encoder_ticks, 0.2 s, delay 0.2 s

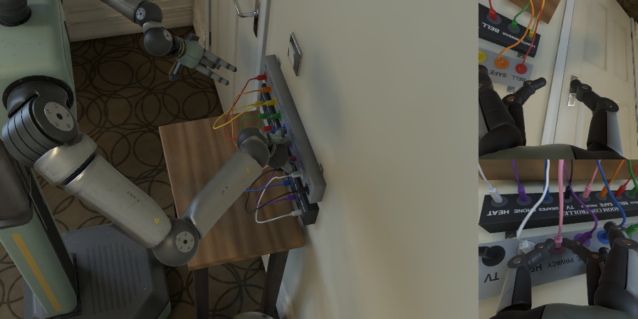R joints 41 34 -54 93 -45 -44 7, 652 -107 231, 56 24 -79, -18 97 17, 8, tips 0 -13 144, 23 77 145, 0 12 146, -23 78 145. L joints 21 54 -49 127 -36 -82 34, 513 269 275, 68 26 -69, -44 89 -10, 39, tips 0 29 145, 23 -103 129, 0 -28 147, -23 -103 129. Torso joints 914. Base. Camera 240 -971 1551, 17 55 -82, 97 -24 4
2519,2434,1430,3103,1533,1550,2123,8,0,-13,144,23,77,145,0,12,146,-23,78,145,2286,2665,1493,3497,1638,1110,2429,39,0,29,145,23,-103,129,0,-28,147,-23,-103,129,914,0,0,2048

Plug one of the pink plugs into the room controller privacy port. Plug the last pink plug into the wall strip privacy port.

2508,2473,1461,3194,1466,1527,2191,11,0,-16,143,23,81,143,0,15,146,-23,82,143,2230,2729,1540,3509,1670,1104,2456,39,0,30,145,23,-103,129,0,-27,147,-23,-103,129,914,0,0,2048
